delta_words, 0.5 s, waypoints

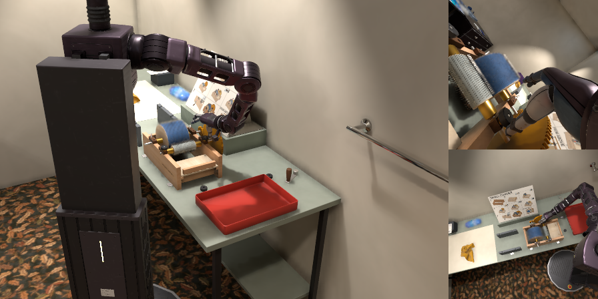R -83 806 1703, -31 79 53, -68 -57 47, 81, tips 8 -8 104, 20 89 104, 5 90 106, -9 34 56, -18 33 50. Base. Camera 963, 1 47 88, 100 -1 0

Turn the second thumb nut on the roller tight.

R left 1 near 3 tipaway 0t504497500i500500500m500500500r500500500l500500501 B500500500
